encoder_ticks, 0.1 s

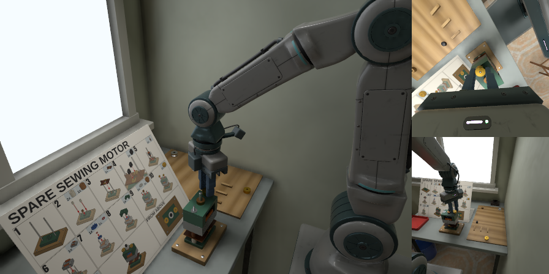R joints -2 3 -4 126 0 51 122, 412 -5 159, 0 0 -100, -84 55 0, 23. Torso joints 447. Base. Camera 173 511 626, 37 -79 -48, -90 -43 1
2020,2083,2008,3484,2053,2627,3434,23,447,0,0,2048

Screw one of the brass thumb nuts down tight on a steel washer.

2021,2083,2007,3483,2053,2629,3438,33,447,0,0,2048
